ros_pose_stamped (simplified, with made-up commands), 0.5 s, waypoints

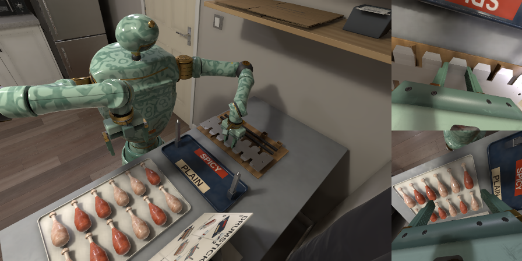R 406 -170 236, 0 0 -100, 0 100 0, 110. L 461 293 42, 0 -1 -100, -99 -11 0, 39. Base. Camera 905 -268 754, -58 44 -68, 56 82 6
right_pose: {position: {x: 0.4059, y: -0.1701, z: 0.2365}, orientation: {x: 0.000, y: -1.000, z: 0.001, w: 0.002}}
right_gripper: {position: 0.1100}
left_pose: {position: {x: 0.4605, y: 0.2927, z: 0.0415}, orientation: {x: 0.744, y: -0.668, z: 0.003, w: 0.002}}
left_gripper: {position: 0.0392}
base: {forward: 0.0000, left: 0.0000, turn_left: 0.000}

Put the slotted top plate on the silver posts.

right_pose: {position: {x: 0.4055, y: -0.1704, z: 0.2365}, orientation: {x: 0.000, y: -1.000, z: 0.001, w: 0.002}}
left_pose: {position: {x: 0.4786, y: 0.1842, z: 0.2004}, orientation: {x: 0.741, y: -0.671, z: 0.003, w: -0.002}}
left_gripper: {position: 0.0000}
base: {forward: 0.0000, left: 0.0001, turn_left: 0.000}
